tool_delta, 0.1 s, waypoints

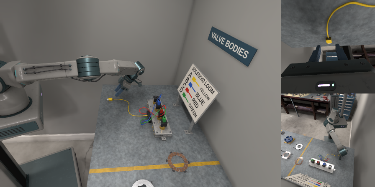R -110 617 837, -58 81 -8, 16 2 -99, 44. Base. Camera 684, 5 59 81, 100 -8 0

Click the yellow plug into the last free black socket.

R499501541
